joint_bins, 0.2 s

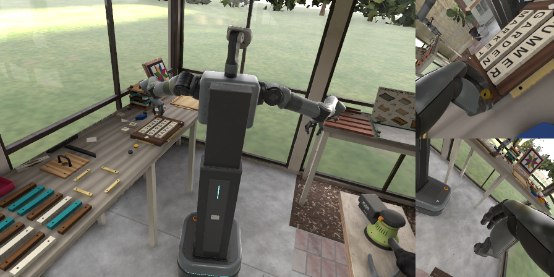R joints -2 73 5 65 108 -92 -100, 372 -618 937, -1 -2 -100, 28 96 -2, 44, tips 17 17 124, 26 77 125, 6 77 124, -13 40 67. L joints 40 51 -24 42 89 -105 -124, 514 480 893, 0 0 -100, 38 92 0, 21, tips 17 -29 123, 25 -66 124, 6 -66 124, -14 -43 57. Torso joints 746. Base. Camera -1212 63 1744, 86 1 -51, 6 -100 8

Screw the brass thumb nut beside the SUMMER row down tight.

129 128 127 127 127 128 128 116 128 128 128 128 128 128 128 128 128 128 128 128 131 126 126 124 126 127 126 58 128 130 128 128 126 128 128 127 128 128 128 128 128 128 128 128
